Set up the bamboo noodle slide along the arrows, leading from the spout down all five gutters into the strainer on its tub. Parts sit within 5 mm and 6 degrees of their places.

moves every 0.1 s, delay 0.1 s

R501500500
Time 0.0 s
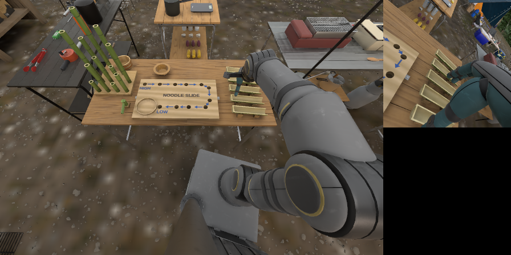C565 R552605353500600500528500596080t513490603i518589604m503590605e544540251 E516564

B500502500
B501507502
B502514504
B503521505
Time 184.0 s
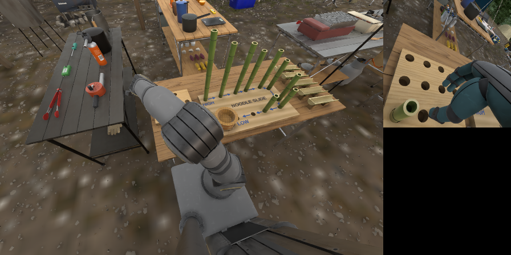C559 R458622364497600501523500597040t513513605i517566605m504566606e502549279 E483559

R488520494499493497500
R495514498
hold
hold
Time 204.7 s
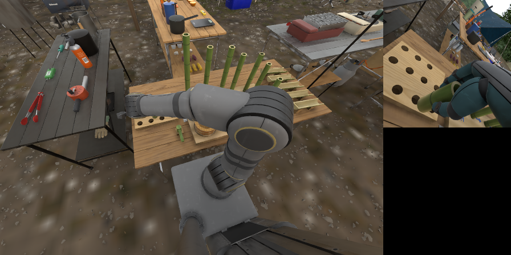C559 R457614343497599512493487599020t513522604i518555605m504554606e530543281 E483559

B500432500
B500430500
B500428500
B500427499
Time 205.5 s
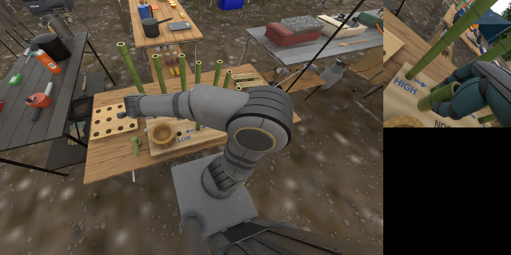C559 R457614345497599512492487599020t513522604i518555605m504554606e531544283 E483559

B500435500
B500439500
B500443499
B500448499
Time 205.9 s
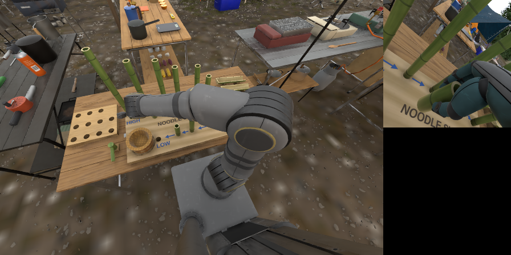C559 R459614344497599512494487599020t513522604i518555605m504554606e531544281 E483559

B500454500
R500500500 B500461500
B500468500
Rt502517495 B500474500
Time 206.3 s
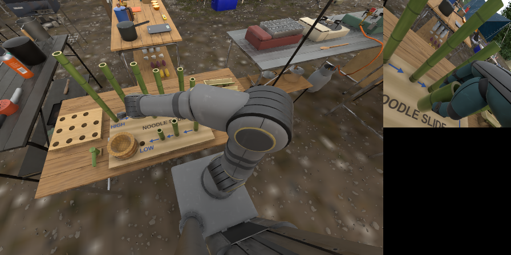C559 R458614342497599512493487599020t513522604i518555605m504554606e531544279 E483559

B500481500
B499489500
Rt502514496i499491497m500494497
Rt501512497i499492497
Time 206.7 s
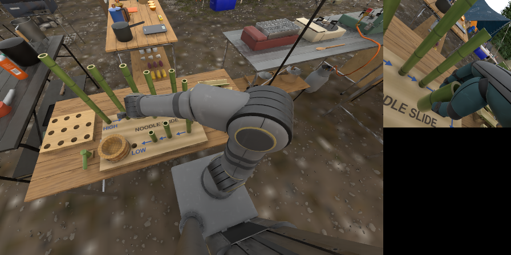C558 R457614343497599512493488599020t513522604i518555605m504554606e530544281 E483559

Ri499492498
hold
Ri499493498m501495498
hold
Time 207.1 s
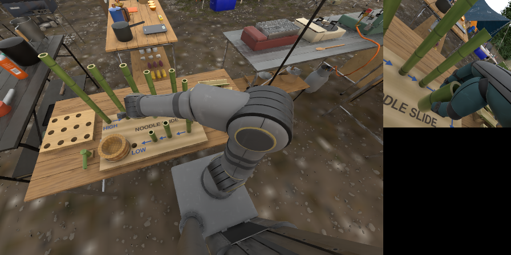C558 R457614343497599512493487599021t514521605i518555605m503554605e530544281 E483559

hold
R494503495
R487507489501499500500
R476512480503498501500
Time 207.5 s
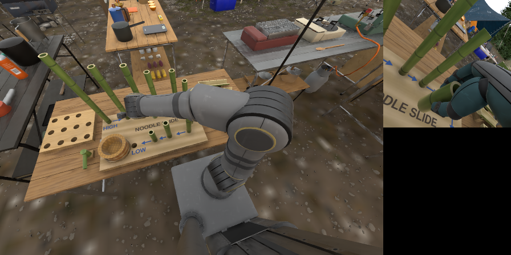C558 R457615343497599512493487599021t514521605i517555605m504554605e530544281 E483559

R469516473504498501500
R464520466504498501500
R461524461504497501500
R460528458505497502500
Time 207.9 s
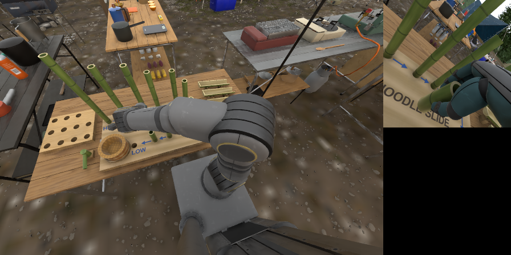C558 R449619336496599516492484598021t514521605i517555605m504554605e521545276 E483559

R462530458505497502500t499514496i500491497
R467532463505497502500t499516496i500490497
R474532470504497501500t500518495i500489497m500494498e467518473
R482529480503498501500
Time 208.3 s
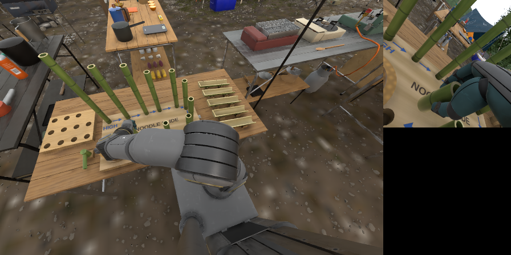C558 R436628323494598521489478597021t513521605i518555605m504554605e507549267 E483559

R489523489502498501500
R495514496
Rt500512497i499493498m500495498
hold
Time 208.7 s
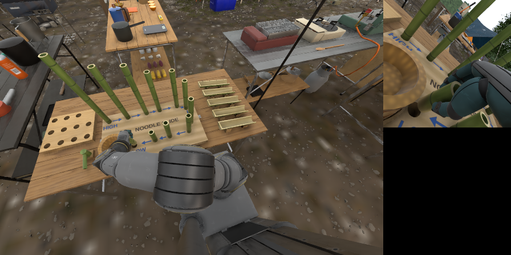C558 R429638316493597525486474596020t513522605i518555605m504554606e500554261 E483559

R501500501
hold
hold
R499504500
R497508500500500501500
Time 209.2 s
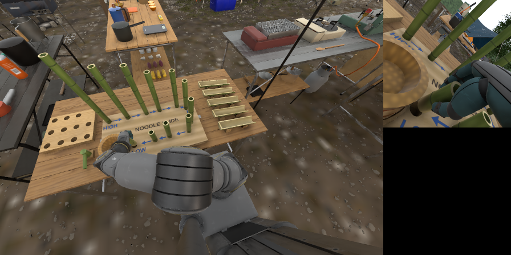C558 R429639316493597525486474596021t513521605i518555605m503554605e499554261 E483559

R496509500
R498507501499500501500
R499504502492500498500
R500501503486500496500
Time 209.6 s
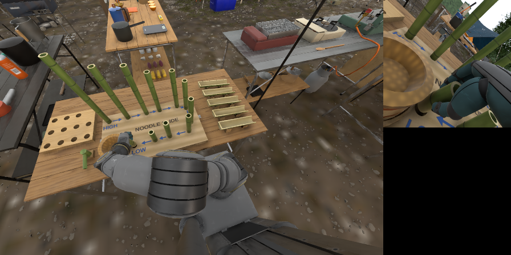C558 R428641316492597525486474596021t513521605i518555605m503554605e497555260 E483559

R499500503487500496500
R500502503
R499502504494500498500
R499502506493500498500
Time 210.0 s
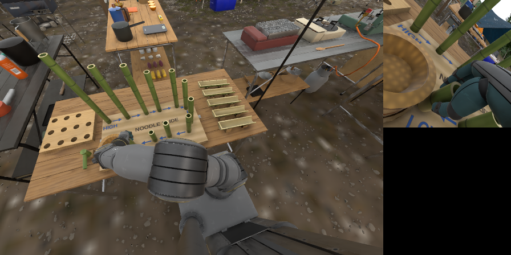C558 R428642316496599512486487598021t513521605i518555605m503554605e497554264 E483559

R499502508491500498500
R498504508490500498500
R499508506
R500511503496500499500
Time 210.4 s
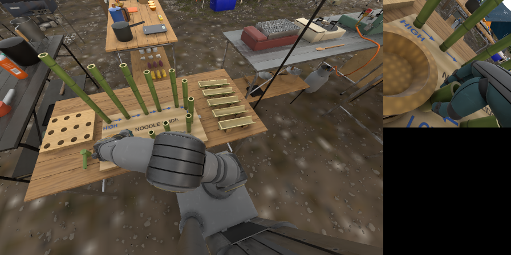C558 R427643318498600503486496599021t513521605i518555605m503554605e496554268 E483559

R501511501
R501509501
hold
hold
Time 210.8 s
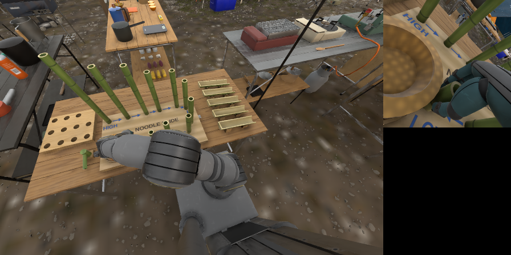C558 R427647318499600500486500599021t513521605i518555605m503554605e494556269 E483559

hold
Rt500509498i500494498m500496499
Rt500503500i500498500m500499500
Rt500499500i500501500m500501500
Rt500499500i500501500m500501500
Rt500498500i500502500m500502500
Rt500498500i500503500m500503500
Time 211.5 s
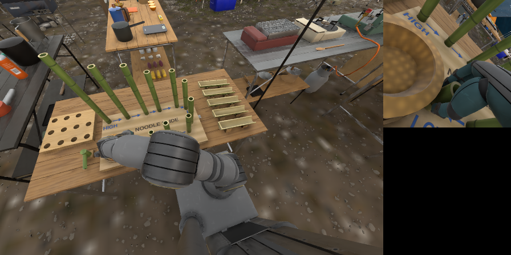C558 R427648318499600500486500599024t513519605i518557605m503556606e494556269 E483559

Rt500495500i500506500m500507500
Rt500494500i500507500m500509500
Ri500506500
hold
